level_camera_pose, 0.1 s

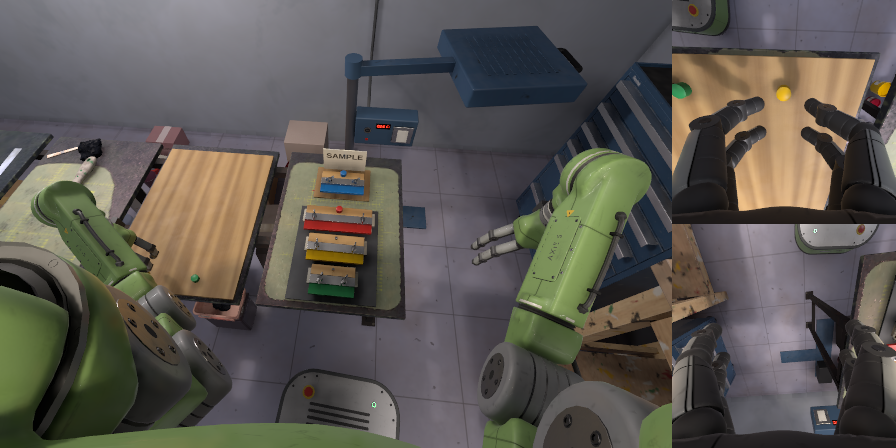R 374 576 274, 0 100 0, -99 0 17, 126, tips 18 -74 147, 18 74 147, -18 74 147, -18 -74 147. L -518 718 334, 0 100 0, -100 0 9, 41, tips 18 29 146, 18 -29 147, -18 -28 147, -18 29 147. Base. Camera 781, 0 85 53, 100 0 0
R594644318500600500401500517126t500500500i500500500m500500500r500500500 L370679334500600500400500509041t500500500i500500500m500500500r500500500 B500500500

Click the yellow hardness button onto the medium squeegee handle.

L371682334500600500400500509033t500496500i500505500m500506499r500494499
